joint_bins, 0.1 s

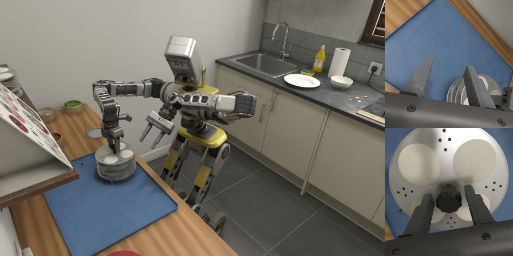R joints 98 31 -86 94 -83 97 -111, 456 -108 156, 0 0 -100, 9 100 0, 46. L joints 136 40 -110 129 75 -70 -69, 443 103 271, 74 -9 -67, 17 -94 31, 46. Torso joints 295. Base. Camera 1098 818 931, -68 -51 -52, -61 79 3

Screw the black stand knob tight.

129 129 126 128 130 125 82 106 128 128 128 128 128 128 128 107 128 128 128 128
